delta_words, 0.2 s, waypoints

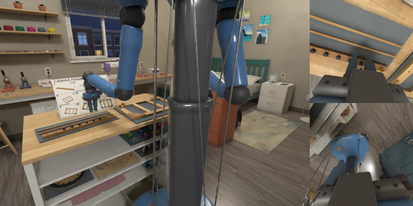R 303 357 998, 0 100 0, 99 0 11, 94. L -420 384 1036, 0 100 1, 66 -1 75, 23. Base. Camera 472, 0 31 95, 100 1 0

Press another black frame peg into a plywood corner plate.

R right 0 tipaway 0 L left 36 up 1 near 54 tipaway 0 B500500500
